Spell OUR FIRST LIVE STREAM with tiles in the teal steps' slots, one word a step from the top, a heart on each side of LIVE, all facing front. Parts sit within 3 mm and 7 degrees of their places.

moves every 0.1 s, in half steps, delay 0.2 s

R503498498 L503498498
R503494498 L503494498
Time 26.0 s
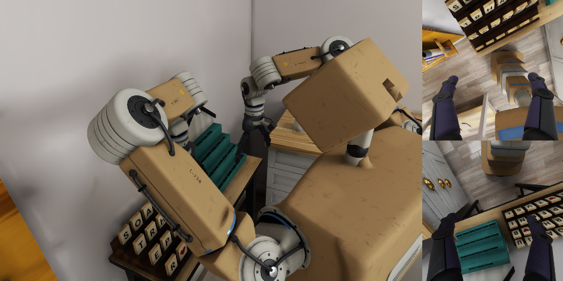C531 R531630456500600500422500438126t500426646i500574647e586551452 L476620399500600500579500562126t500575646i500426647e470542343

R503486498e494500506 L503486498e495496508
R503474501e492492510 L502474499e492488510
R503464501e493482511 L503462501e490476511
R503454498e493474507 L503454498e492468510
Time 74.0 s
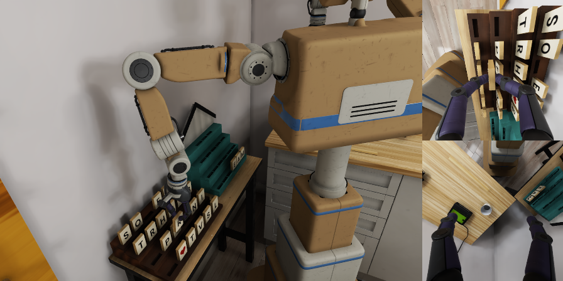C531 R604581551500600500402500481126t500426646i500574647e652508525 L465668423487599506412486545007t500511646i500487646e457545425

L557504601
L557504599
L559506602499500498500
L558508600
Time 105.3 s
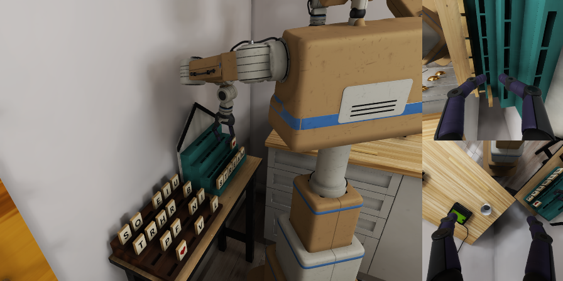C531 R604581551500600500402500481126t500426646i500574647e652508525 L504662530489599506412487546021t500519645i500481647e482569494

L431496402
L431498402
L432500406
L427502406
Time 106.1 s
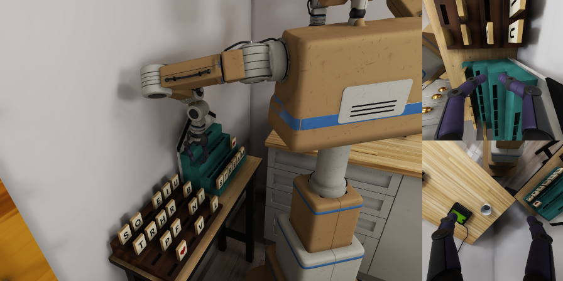C531 R604581551500600500402500481126t500426646i500574647e652508525 L475663492489599505412487546021t500519645i500481647e457562454

L420508418
L419510421
L424510427
L431508435
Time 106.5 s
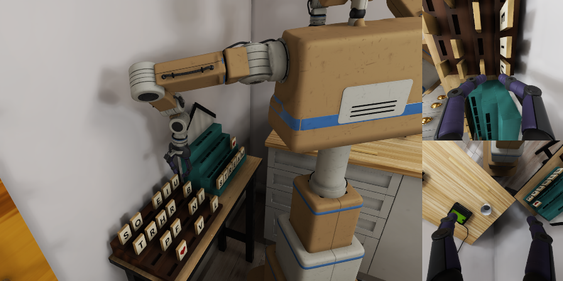C531 R604581551500600500402500481126t500426646i500574647e652508525 L460665476488599506412487545021t500519645i500481647e455556436

L437508441
L444508448
L458506460
L466504469
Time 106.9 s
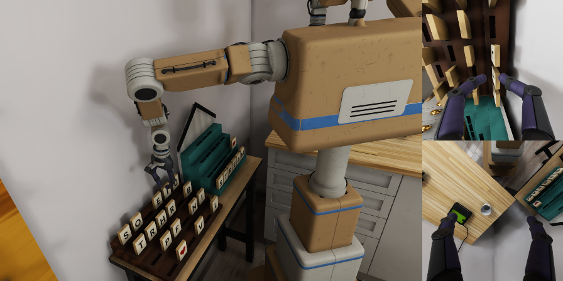C531 R604581551500600500402500481126t500426646i500574647e652508525 L444668461488599506412487546021t500519645i500481647e456552427

L482502483
hold
L503498498
hold
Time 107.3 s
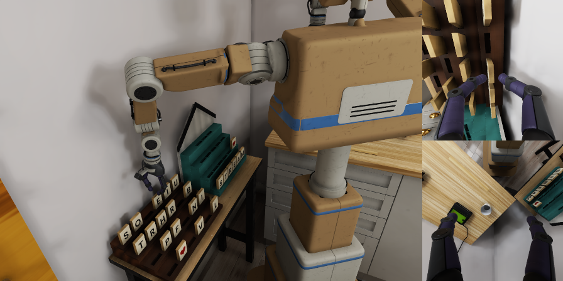C531 R604581551500600500402500481126t500426646i500574647e652508525 L438669456488599506412487545021t500519645i500481647e456551426

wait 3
L506498501
hold
L503496501
hold
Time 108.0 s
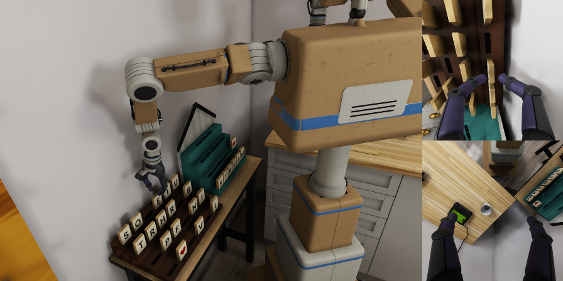C531 R604581551500600500402500481126t500426646i500574647e652508525 L438670457488599506412487545021t500519645i500481647e456551426

hold
L503506498
L501516497
L502524499
L502526499t500496501i500505500
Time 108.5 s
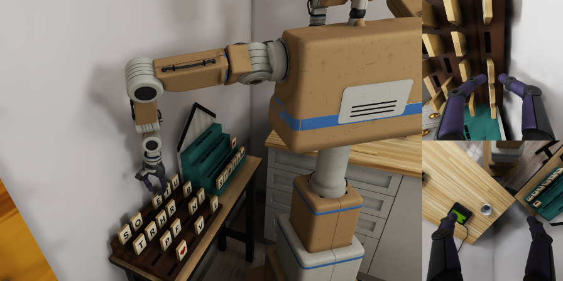C531 R604581551500600500402500481126t500426646i500574647e652508525 L438671457488599506412487546021t500519645i500481647e456551426

L503518498
L503508498t500496500i500505500
Lt500494500i500505500
L503498498i500505500
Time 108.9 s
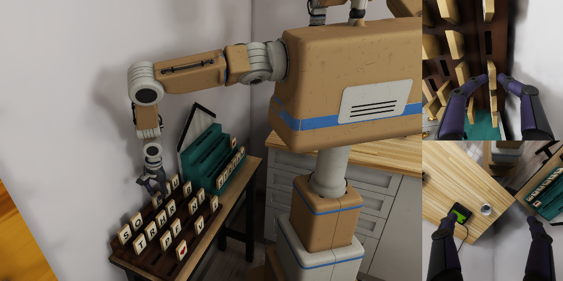C531 R604581551500600500402500481126t500426646i500574647e652508525 L438676457488599506412487546014t500516646i500485647e456555430

Lt500499500i500501500
L502496499t500497498i500507497
L502486499t500492496i500513494
L502474499t500489495i500516493
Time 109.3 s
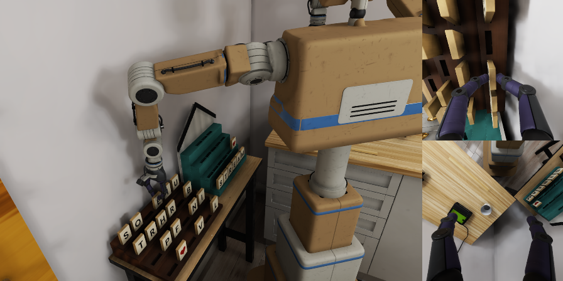C531 R604581551500600500402500481126t500426646i500574647e652508525 L438676457488599506412487545010t500513647i500487647e456555430

L502456499
L502444496i500516493
L506436494e507468455
L511438491
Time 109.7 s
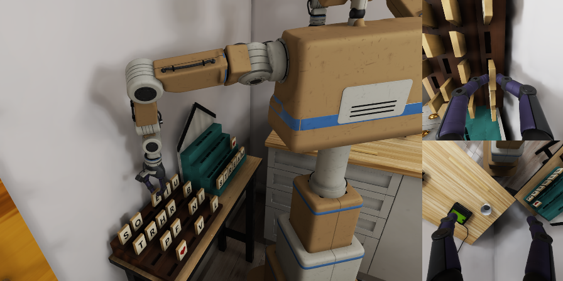C531 R604581551500600500402500481126t500426646i500574647e652508525 L438670457488599506412486545007t500512646i500488646e456552427

L522444498
L533452508
L546460525
L557466538
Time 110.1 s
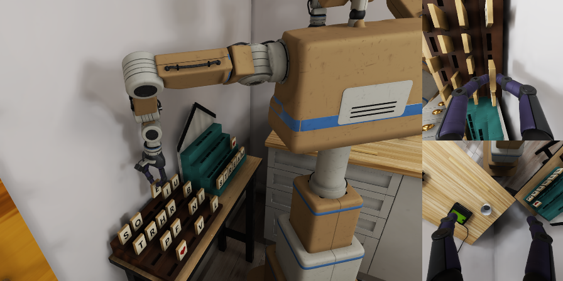C531 R604581551500600500402500481126t500426646i500574647e652508525 L441659456487599506412486545007t500512646i500489646e458546418

L565476551
L572484561
L580488570
L582492574499500498500
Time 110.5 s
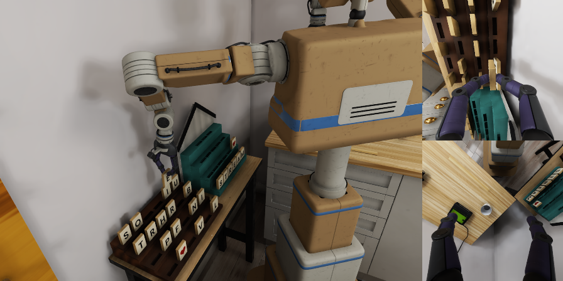C531 R604581551500600500402500481126t500426646i500574647e652508525 L452653465488599506412486545007t500512646i500489646e458545419

L585498579
L588502584e495546612
L584506584e506544619
L581508588500500500500
